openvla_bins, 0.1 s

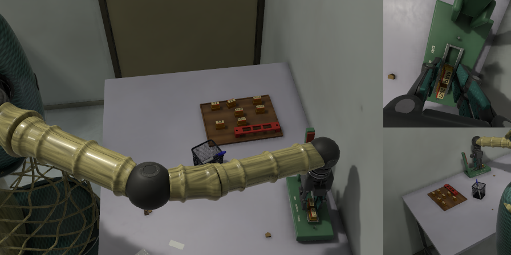R 364 221 1480, 4 66 75, 100 -5 -1, 34. Base. Camera 1340, -5 -66 -75

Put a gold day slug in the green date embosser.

125 120 122 128 130 127 77 128 128 128
